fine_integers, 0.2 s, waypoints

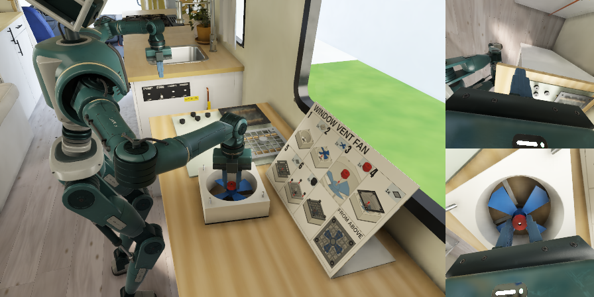R 386 -413 921, -1 -1 -100, 91 -40 0, 28. L 338 297 1034, 0 0 -100, 99 -11 0, 0. Base. Camera 89 -1067 1543, 31 77 -56, 93 -38 0
38604,-41341,92067,26264,17095,-200,2756,33817,29664,103352,23368,20948,-19,0,0,0,0

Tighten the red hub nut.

38638,-41247,91967,28790,12255,-141,1808,33814,29706,103345,23367,20945,-22,0,-10,4,1
